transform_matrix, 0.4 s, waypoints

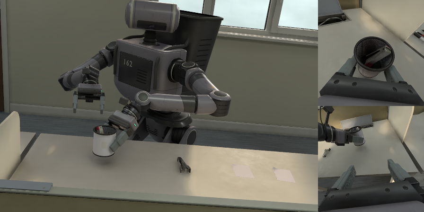R 485 103 106, 55 69 -47, 77 -63 -1, 94. L 584 333 77, 81 3 -58, 3 -100 -1, 74. Camera 1315 1185 612, -72 -62 -33, -68 73 10
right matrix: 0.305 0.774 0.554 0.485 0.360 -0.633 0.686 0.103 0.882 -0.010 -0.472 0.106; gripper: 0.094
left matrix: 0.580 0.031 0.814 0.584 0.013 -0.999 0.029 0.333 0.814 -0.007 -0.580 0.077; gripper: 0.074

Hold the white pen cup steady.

right matrix: 0.306 0.774 0.554 0.485 0.361 -0.633 0.685 0.103 0.881 -0.010 -0.473 0.107
left matrix: 0.566 0.221 0.794 0.597 0.121 -0.975 0.185 0.421 0.816 -0.009 -0.578 0.064; gripper: 0.065
